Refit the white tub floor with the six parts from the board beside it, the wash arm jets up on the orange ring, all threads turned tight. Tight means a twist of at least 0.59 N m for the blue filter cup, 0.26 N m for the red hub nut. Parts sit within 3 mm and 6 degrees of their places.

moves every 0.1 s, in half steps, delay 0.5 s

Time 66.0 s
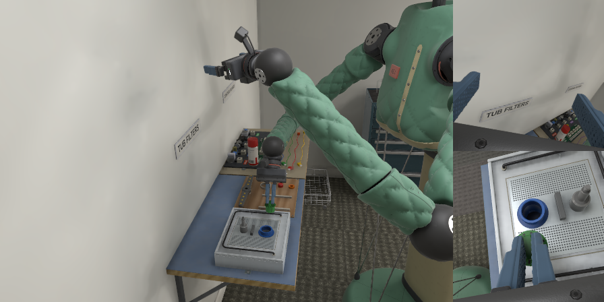C524 R527685538487580441402500521009e578650688 L495545509446507584583487555110e607620409

hold
R502500501500500500500
hold
hold
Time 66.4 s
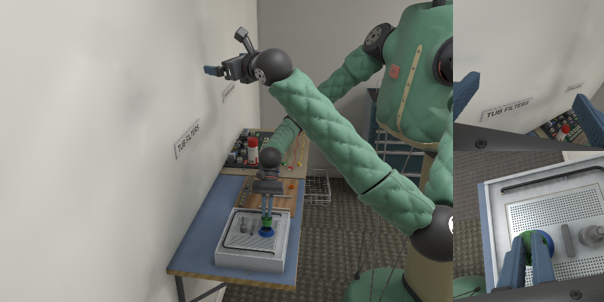C524 R523690526486580442403500522009e575654677 L495545509446507584583487555110e607619409

R501496503
hold
R501496506
R500496507
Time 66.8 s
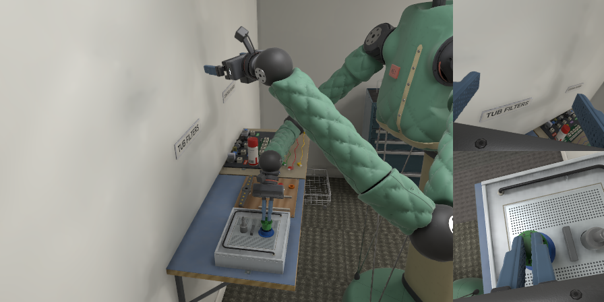C524 R523692526486580442403500523009e576655676 L496545509446507584583487555110e607620409

hold
hold
hold
R501498503
R501500503
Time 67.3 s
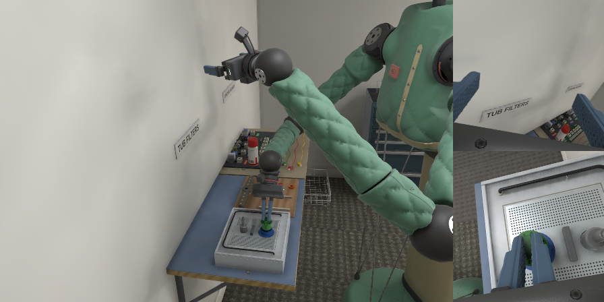C524 R523692526486580442403500523009e576655677 L495545509446507584583487555110e607620409

R501506503
R502512501
R502520501
R502526501
R502524501
R501522503500502500500
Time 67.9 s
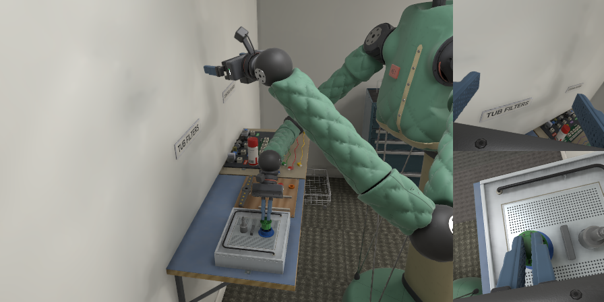C524 R523692527486580442403500523009e576655677 L495545509446507584583487555110e607620409

R501514503
R503506502
hold
hold
